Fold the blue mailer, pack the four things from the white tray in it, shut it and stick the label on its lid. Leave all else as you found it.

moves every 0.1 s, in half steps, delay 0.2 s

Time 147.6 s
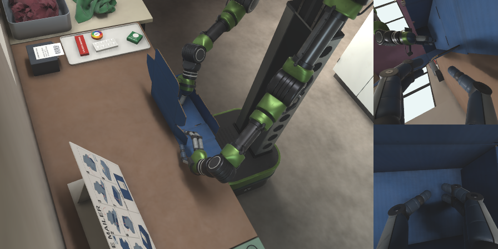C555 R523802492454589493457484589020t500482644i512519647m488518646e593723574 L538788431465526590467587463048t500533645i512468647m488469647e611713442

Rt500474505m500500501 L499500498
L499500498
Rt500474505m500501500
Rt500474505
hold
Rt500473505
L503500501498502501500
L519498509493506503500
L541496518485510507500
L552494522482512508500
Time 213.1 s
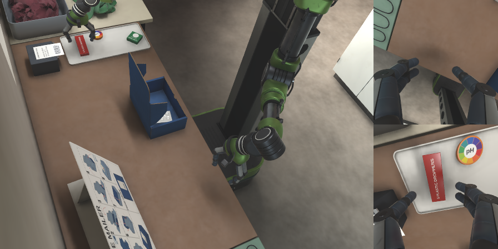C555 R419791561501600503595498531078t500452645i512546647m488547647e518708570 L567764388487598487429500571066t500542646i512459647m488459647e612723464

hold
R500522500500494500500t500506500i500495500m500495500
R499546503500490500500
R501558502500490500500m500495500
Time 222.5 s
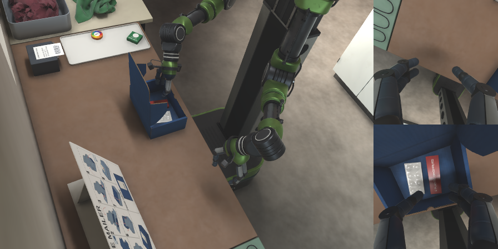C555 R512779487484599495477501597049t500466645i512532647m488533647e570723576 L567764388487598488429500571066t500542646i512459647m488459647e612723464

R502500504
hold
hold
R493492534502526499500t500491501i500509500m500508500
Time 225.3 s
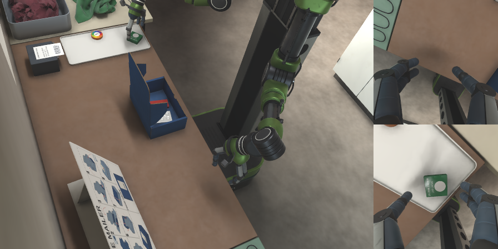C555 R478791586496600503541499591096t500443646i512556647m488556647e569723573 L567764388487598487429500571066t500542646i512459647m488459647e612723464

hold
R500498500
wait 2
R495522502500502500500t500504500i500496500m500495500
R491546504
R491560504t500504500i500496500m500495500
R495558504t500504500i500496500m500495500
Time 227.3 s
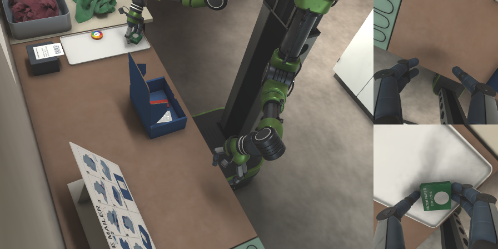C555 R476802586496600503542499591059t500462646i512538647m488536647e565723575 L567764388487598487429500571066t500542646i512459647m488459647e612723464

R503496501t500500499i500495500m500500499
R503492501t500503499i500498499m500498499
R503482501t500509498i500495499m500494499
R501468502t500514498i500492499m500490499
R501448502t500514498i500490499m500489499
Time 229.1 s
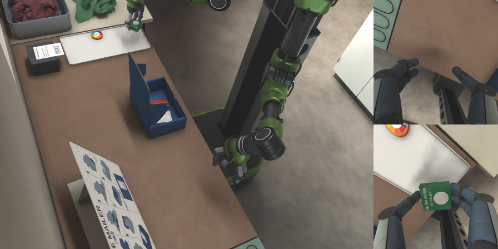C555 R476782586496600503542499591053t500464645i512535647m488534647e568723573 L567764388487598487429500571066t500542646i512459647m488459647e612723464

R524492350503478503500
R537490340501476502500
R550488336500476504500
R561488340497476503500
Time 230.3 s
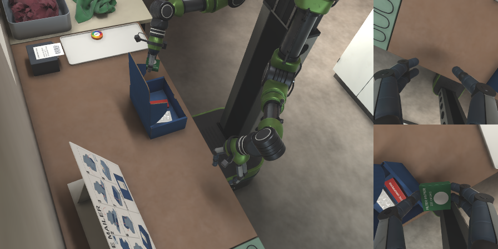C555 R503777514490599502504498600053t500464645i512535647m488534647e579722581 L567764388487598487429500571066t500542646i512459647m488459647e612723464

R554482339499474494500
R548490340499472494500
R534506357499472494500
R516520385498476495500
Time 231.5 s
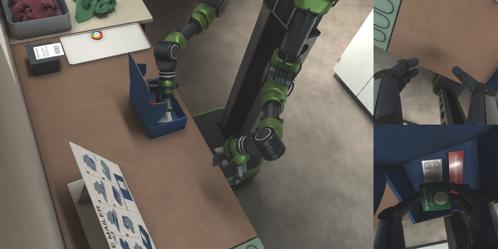C555 R514786470495600501478498597053t500464645i512535647m488534647e560722559 L567764388487598487429500571066t500542646i512459647m488459647e612723464

R502540504
R502524504
R502512504
hold
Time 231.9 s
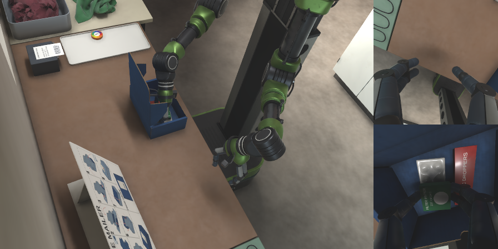C555 R514799470495600501478498597053t500464645i512535647m488534647e558721557 L567764388487598487429500571066t500542646i512459647m488459647e612723464

hold
R501500502
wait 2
R501498502t500507499i500495499m500494499
R501494502t500499500i500500501m500499500
R501480502t500498500i500501500m500501500
R503458503498500501500t500498500i500503500m500503500
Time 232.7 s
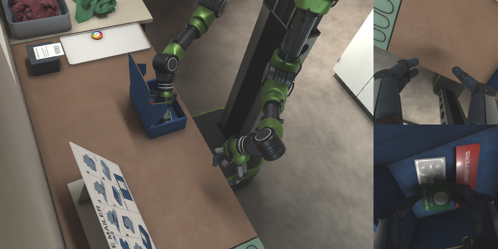C555 R514800470494600500478498597053t500464645i512535646m488534646e558721557 L567764388487598487429500571066t500542646i512459647m488459647e612723464

R515418509494500511500t500497500i500504500m500504500
R527388521491500519500t500492500i500508500m500508500
R523388546491506524500t500485500i500515500m500515500
R507408574494514520500t500485500i500515500m500516500
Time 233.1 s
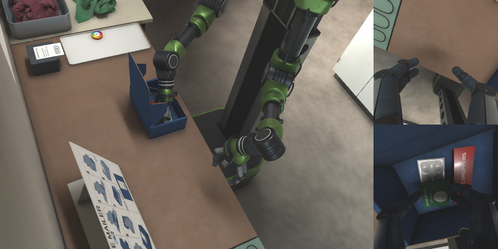C555 R515792470492600499478499597061t500461645i512538647m488538647e562722562 L567764388487598488429500571066t500542646i512459647m488459647e612723464

R483442607499526512500
R462468634501534502500
R451486652502534495500
R449496662501530488500
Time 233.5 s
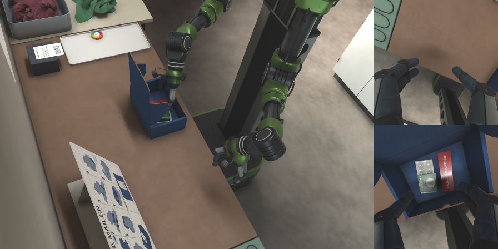C555 R516778480482598496484501599090t500446645i512553647m488553647e568723573 L567764388487598488429500571066t500542646i512459647m488459647e612723464

R444502662502524486500
R435506657502522486500
R414510643503528488500
R393516631505536491500
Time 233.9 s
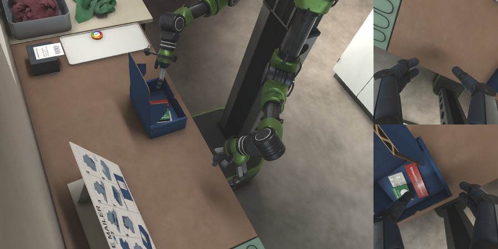C555 R507777504486599499501501600093t500444645i512554647m488555647e578722582 L567764388487598487429500571066t500542646i512459647m488459647e612723464

R377518620506544493500
R369518617506548493500
R369514617505550496500
R369512617505552496500
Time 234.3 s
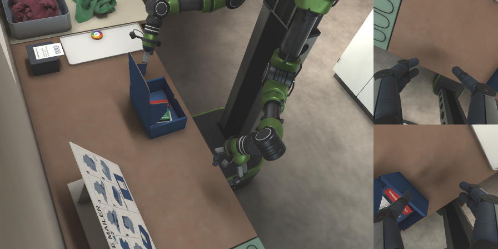C555 R492779526493600502519499598093t500444645i512554647m488555647e578723577 L567764388487598487429500571066t500542646i512459647m488459647e612723464

R370508619503552497500
R370506621501554497500
R371506623501556497500
R375506625499558498500
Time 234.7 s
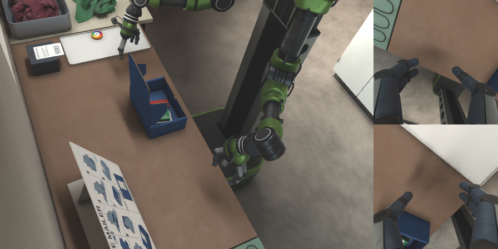C555 R471781544498600505545496589093t500444645i512554647m488555647e565723573 L567764388487598487429500571066t500542646i512459647m488459647e612723464

R376508629497560499500
R380510632496560500500
R389516628496558502500
R404522617495554502500
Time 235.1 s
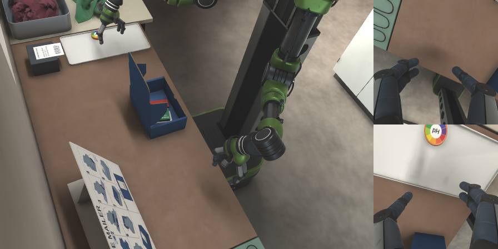C555 R451782564501600504571496571093t500444645i512554647m488555647e549721573 L567764388487598487429500571066t500542646i512459647m488459647e612723464

R436536582496538502500
R466546546
R488540517
hold
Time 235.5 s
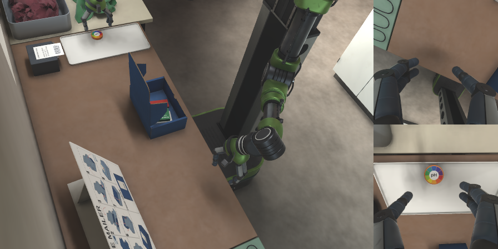C555 R435786582502600500588498547093t500444645i512554647m488555647e534716578 L567763388487598487429500571066t500542646i512459647m488459647e612723464

hold
hold
hold
R502526499t500505500i500497500m500496500
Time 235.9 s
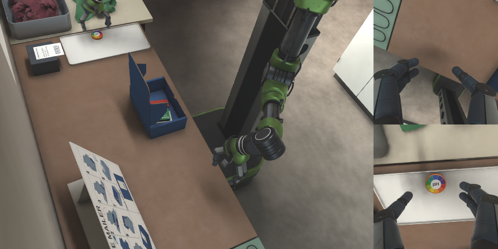C555 R433791584502600500590498544093t500444645i512554647m488555647e531715579 L567764388487598487429500571066t500542646i512459647m488459647e612723464

R502550499t500506500i500496500m500495500
R502564499t500506500m500495500
R501556502t500506500i500496500m500495500
R501538502t500506500i500496500m500495500
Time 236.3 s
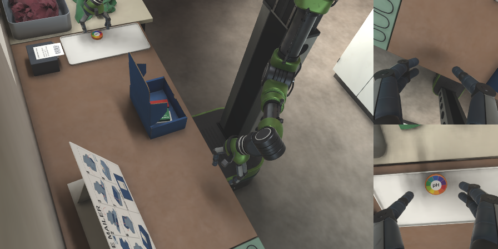C555 R433795584502600500590498544087t500448645i512552647m488552647e530715579 L567764388487598487429500571066t500542646i512459647m488459647e612723464

R503522501t500506500i500496500m500495500
Rt500505500i500496500m500495500
Rt500505500i500496500m500495500
Rt500505500i500496500m500495500
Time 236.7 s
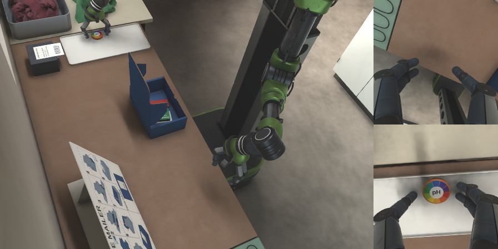C555 R433802584502600501590498544075t500455645i512548647m488546647e527713580 L567764388487598487429500571066t500542646i512459647m488459647e612723464

Rt500505500i500496500m500495500
Rt500505500i500495500m500495500
Rt500505500i500495500m500495500
Rt500505500i500495500m500495500
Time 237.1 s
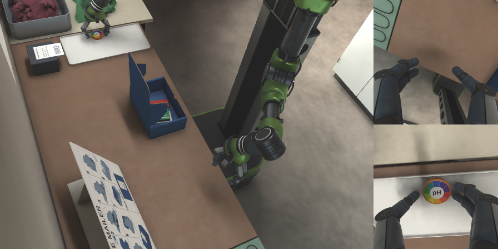C555 R433802584502600500590498544066t500459645i512543647m488541647e527713580 L567764388487598487429500571066t500542646i512459647m488459647e612723464

Rt500505500i500495500m500495500
Rt500505500i500495500m500495500
Rt500505500i500495500m500495500
Rt500505500i500495500m500495500
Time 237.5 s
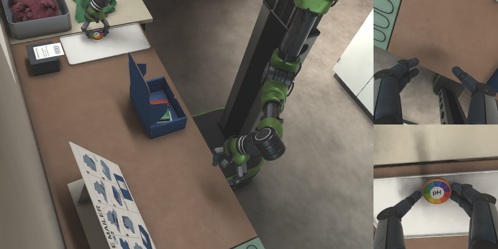C555 R433802584501600500590499544056t500463645i512538647m488535647e527713580 L567764388487598487429500571066t500542646i512459647m488459647e612723464

Rt500501501i500495500m500495500
R503496501t500501500i500499500m500499500
R503488501t500506499i500496499m500496499
R503474501t500512497i500493498m500493498
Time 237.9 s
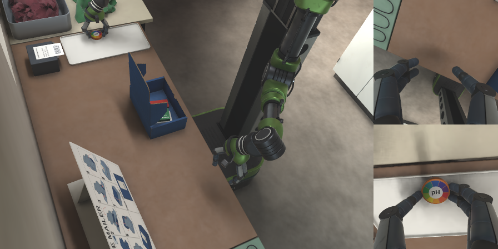C555 R433802584501600500590499544050t500466646i512533647m488531647e527713580 L567764388487598487429500571066t500542646i512459647m488459647e612723464

R500458500t500514497i500490498m500490498
R503438501
R503422501t500513497i500489498m500489498
R503414501
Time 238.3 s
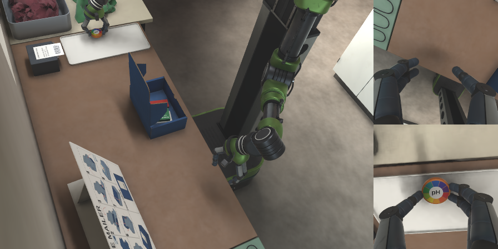C555 R433798584502600501590498544048t500467645i512533647m488531647e528714579 L567764388487598487429500571066t500542646i512459647m488459647e612723464

R501416502
R503442501
hold
R502488499
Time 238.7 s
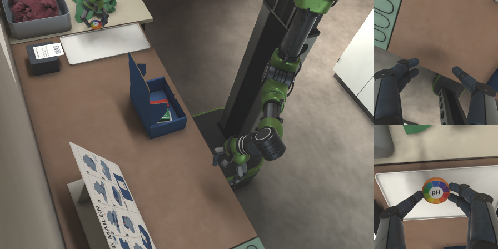C555 R433785584502600501590498544047t500468645i512533647m488531647e532716579 L567764388487598487429500571066t500542646i512459647m488459647e612723464

hold
R500496500
hold
hold
R528500474503496503500
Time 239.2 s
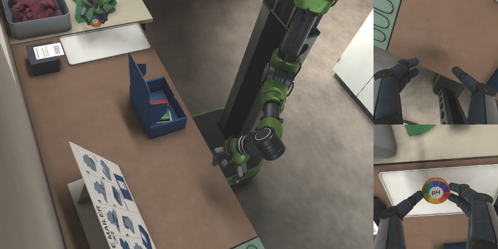C555 R433783584502600501590498544047t500468645i512533647m488531647e533716579 L567764388487598487429500571066t500542646i512459647m488459647e612723464

R553502447506490504500
R583506418509484505500
R598504402510478507500
R609504391510474507500
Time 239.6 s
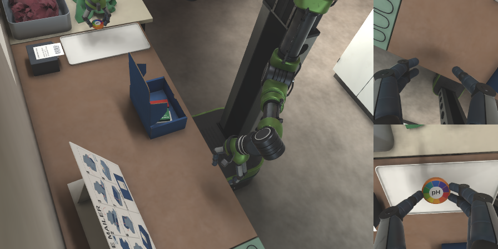C555 R437783579501600503589498546047t500468645i512533647m488531647e536718577 L567763388487598487429500571066t500542646i512459647m488459647e612723464

R612500385511468506500
R618496382513454505500
R621492381512438503500
R624482382510420502500
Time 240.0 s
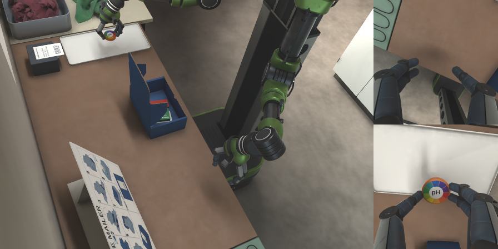C555 R454784562496600509581498559047t500468645i512533647m488531647e554722573 L567764388487598487429500571066t500542646i512459647m488459647e612723464

R626476385504410500500
R628474386499416498500
R629478388497426497500
R634482388494440496500
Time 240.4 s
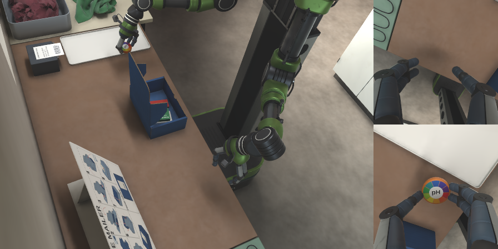C555 R474781543490599512549495587047t500468645i512533647m488531647e570723574 L567764388487598487429500571066t500542646i512459647m488459647e612723464

R634486388491448495500
R622484383489454494500
R605480375486458493500
R579478360488462492500
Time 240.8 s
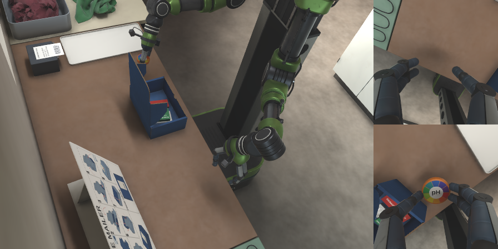C555 R495778524488599506516496599047t500468645i512533647m488531647e580722579 L567764388487598487429500571066t500542646i512459647m488459647e612723464

R557480346491464491500
R546488336496468491500
R544498332500470491500
R549506337505472491500
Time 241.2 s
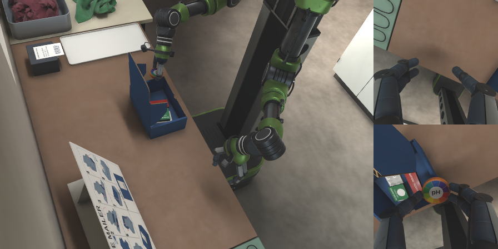C555 R508775502491600499495501600047t500468645i512533647m488531647e576723580 L567764388487598487429500571066t500542646i512459647m488459647e612723464

R547510349506476493500
R528514388504484494500
R502520433
R489530470
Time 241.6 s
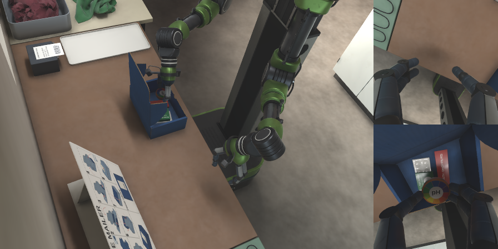C555 R515776476495600501480498598047t500468645i512533647m488531647e564723567 L567764388487598487429500571066t500542646i512459647m488459647e612723464

R486542489
R493566499
R497584499500500500500
R501580502
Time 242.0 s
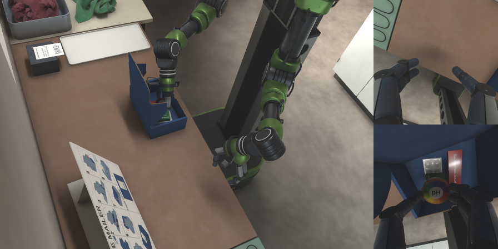C555 R514782470496600501478498597047t500468645i512533647m488531647e559722559 L567764388487598487429500571066t500542646i512459647m488459647e612723464

R501562502
R501540502
R501526502
hold
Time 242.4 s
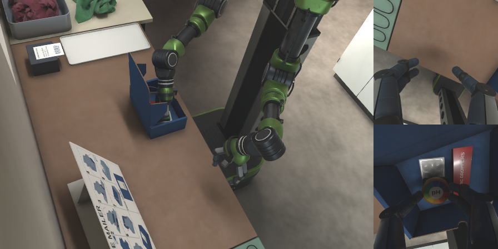C555 R514794470496600502478498597047t500468645i512533647m488531647e558721557 L567764388487598487429500571066t500542646i512459647m488459647e612723464

hold
hold
hold
Rt500509498i500491498m500491498
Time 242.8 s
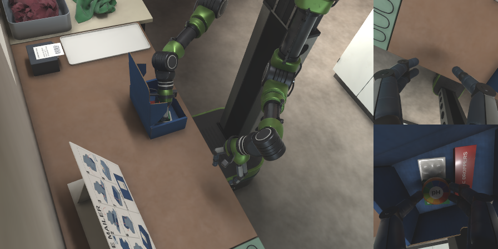C555 R514796469496600501478498597047t500468645i512533647m488531646e558721557 L567764388487598487429500571066t500542646i512459647m488459647e612723464

R502498504t500503500i500497500m500497500
R502482504t500499500i500501500m500501500
R504460505499500503500t500498500i500502500m500502500
R518422511494500511500t500497500i500503500m500503500
R534394522489496525500t500496500i500504500m500504500
R535404539488474541500t500492500i500507500m500509500
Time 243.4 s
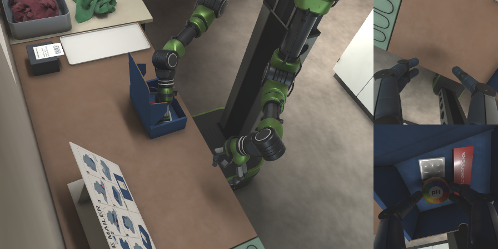C555 R514793470496600501478498597052t500465645i512535647m488533647e558721558 L567764388487598488429500571066t500542646i512459647m488459647e612723464

R528430551492450554500
R516454559497424565500
R510464559501408570500
R515460552502400572500t500499501
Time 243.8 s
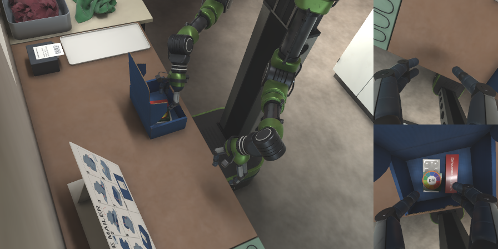C555 R518779475474596493463497593066t500458645i512541647m488540647e567723570 L567764388487598487429500571066t500542646i512459647m488459647e612723464

R525454546501398570500
R539446537498398569500
R552440536498396569500
R565432532496396568500
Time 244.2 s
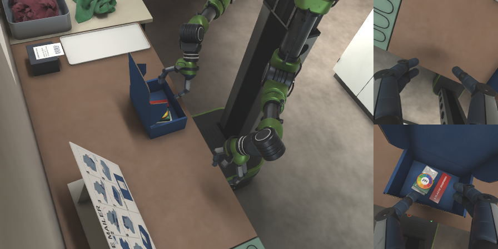C555 R520772483448580471425473561068t500457646i512542647m488542647e574722585 L567764388487598488429500571066t500542646i512459647m488459647e612723464

R577428533495394566500
R590426534492394565500
R600426536491396561500
R605430538491402557500
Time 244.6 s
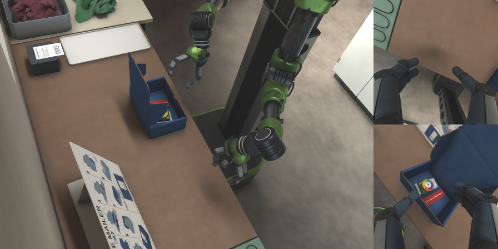C555 R531760487448559438419443514068t500457646i512542647m488542647e582718600 L567764388487598487429500571066t500542646i512459647m488459647e612723464

R598436537491412548500
R570456527493438534500
R538476516
hold
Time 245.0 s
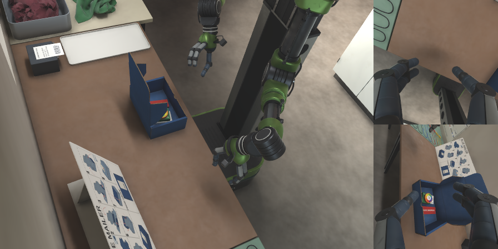C555 R547749492473543414442421479068t500457646i512542647m488542647e587712614 L567764388487598487429500571066t500542646i512459647m488459647e612723464

hold
hold
hold
B501496500
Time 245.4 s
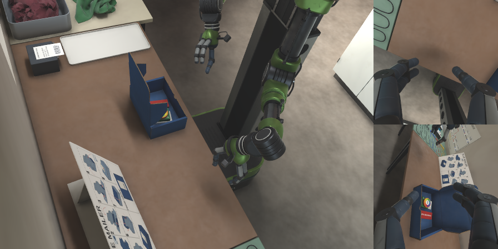C555 R550747493480540411449418475068t500457646i512542647m488542647e589710617 L567764388487598487429500571066t500542646i512459647m488459647e612723464

B504486499
B508472498
B511458496
B514448496
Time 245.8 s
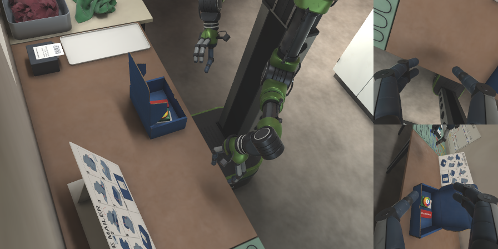C555 R549747495479541411449418474068t500457646i512542647m488542647e587710619 L565764390487598488429499571066t500542646i512459647m488459647e610723465

B515443495
B515443496
B513449496
B511459497
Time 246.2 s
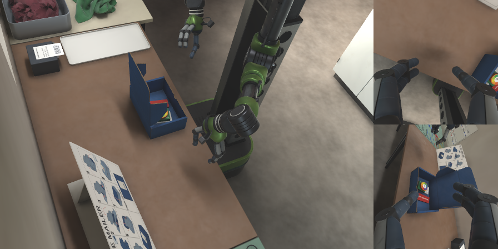C555 R532747515478540411448418476068t500457646i512542647m488542647e576710635 L548763410487598487430500572066t500542646i512459647m488459647e596723482

B508473497
B504487499
hold
hold
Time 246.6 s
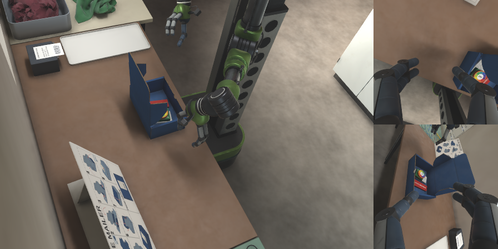C555 R522747528478540411448418476068t500457646i512542647m488542647e564710650 L536763423487598487431501572066t500542646i512459647m488459647e584723496

hold
hold
hold
R484492483500500496500t500503500i500497500m500497500 L473514504512494492500
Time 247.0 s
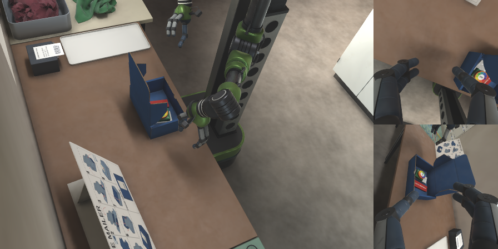C555 R523747527478541411448418476068t500457646i512542647m488542647e564710650 L537764421487598488431500572066t500542646i512459647m488459647e584723496

R468482453501502493500t500511500i500488500m500488500 L452532500526488484500
R443464418502502490500t500512500m500488500 L423546500539482475500
R421448395504502489500t500512500i500488500m500488500 L402550503549478467500
R405430389504500489500t500513500i500488500m500488500 L381540519555476457500
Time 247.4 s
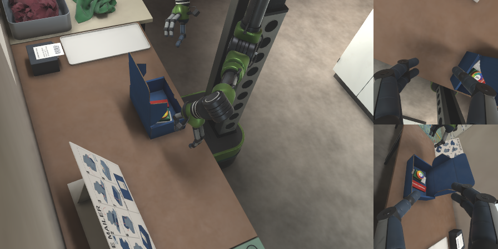C555 R520746524478541411446419476056t500463646i512536647m488535647e563712647 L533766422492600495428498570066t500542646i512459647m488459647e582722493

R397416395504500489500t500507498i500495499m500495499 L370530538556474450500
R393402410507498490500t500503500i500497500m500498500 L387526556551474448500
R395396420507498492500t500505499i500496499m500497499 L417536569543476454500
R421420419507498492500t500513496i500490497m500490497 L451562571535478462500
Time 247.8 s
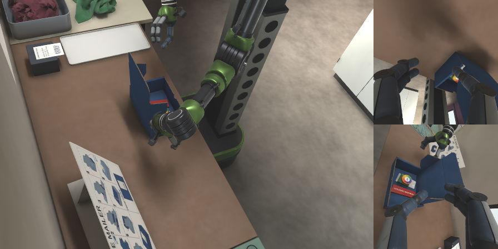C555 R505735506480544413441423474032t500476645i512525646m488524646e553721623 L514774425515595526419497558066t500542646i512459647m488459647e569717476

R455456406507498490500t500502500i500498500m500498500 L473584567527482472500
R492488382507500486500t500507498i500494499m500494499 L488580556519488483500
R515504364508500483500t500494503i500503502m500502502 L497562547509492491500
R517512365510500478500i500502501 L502538539
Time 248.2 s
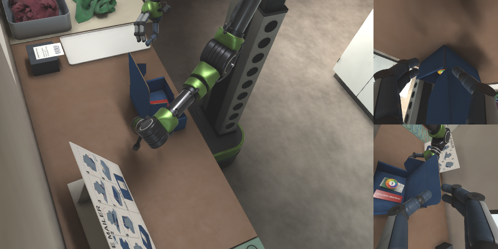C555 R492724492484549414437428470020t500482644i512519645m488519645e537723599 L506784437531583547413505549066t500542646i512459647m488459647e556710467

R512518378511500475500t500494502m500503501 L508526536
R504526399512500473500t500498500 L508516532
R500534419512500473500 L507510525
R501538440511500475500 L506504517
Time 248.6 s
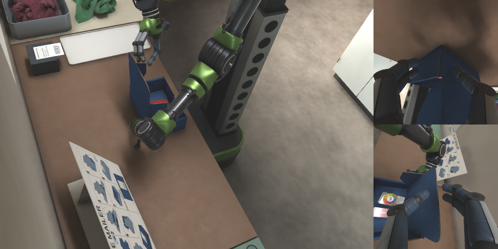C555 R495726470490555417429438467026t500478646i512521646m488521646e528719582 L506791443532581550412506547066t500542646i512459647m488459647e555709467

R505540458509500481500
R508538474507500486500
R509534485504500489500
R507522492
